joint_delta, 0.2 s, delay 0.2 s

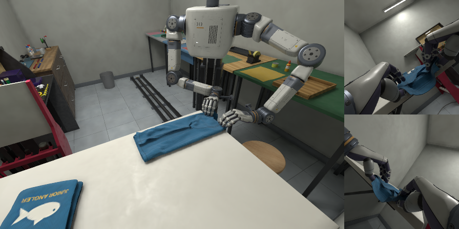R joints 13 1 -85 85 -80 -83 96, 406 121 811, 82 2 -57, 57 1 82, 1, tips 15 37 125, 21 53 126, 4 55 127, -13 50 122, -27 49 109. L joints 59 59 -120 89 56 57 5, 476 199 818, 47 -67 -57, -33 47 -82, 19, tips 15 -31 124, 21 -64 126, 4 -66 125, -13 -63 122, -27 -65 110. Torso joints 715. Base. Camera 1175 253 1362, -73 -36 -58, -41 91 -5

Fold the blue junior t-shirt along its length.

R499500500498502500502499t502526490i499484493m500490496r501498499l500500500 L496501499491495509506486t500494500i500509500m500509500r500507500l500509500 B500500500
